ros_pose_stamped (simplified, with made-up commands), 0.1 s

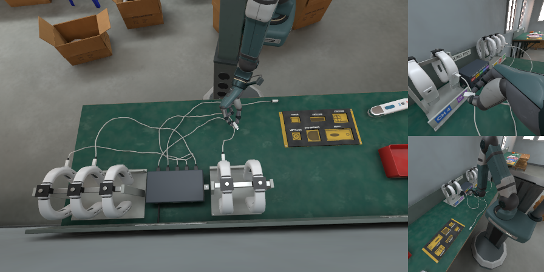R -15 -454 203, 38 -62 -68, -84 -54 2, 1, tips 15 36 123, 16 59 125, 7 45 63. Base. Camera -46 -799 989, -9 32 -94, 98 19 -3
pose: {position: {x: -0.0152, y: -0.4539, z: 0.2027}, orientation: {x: 0.806, y: -0.438, z: 0.344, w: 0.200}}
gripper: {position: 0.0015}
thumb: {thumb_x: 0.0154, thumb_y: 0.0357, thumb_z: 0.1234}
index: {index_x: 0.0160, index_y: 0.0594, index_z: 0.1247}
middle: {middle_x: 0.0068, middle_y: 0.0450, middle_z: 0.0625}
base: {forward: 0.0000, left: 0.0000, turn_left: 0.000}

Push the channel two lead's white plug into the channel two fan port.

pose: {position: {x: -0.0153, y: -0.4542, z: 0.2024}, orientation: {x: 0.806, y: -0.437, z: 0.345, w: 0.200}}
gripper: {position: 0.0000}
thumb: {thumb_x: 0.0157, thumb_y: 0.0426, thumb_z: 0.1215}
index: {index_x: 0.0168, index_y: 0.0535, index_z: 0.1230}
middle: {middle_x: 0.0067, middle_y: 0.0448, middle_z: 0.0631}
base: {forward: -0.0032, left: 0.0000, turn_left: -0.017}
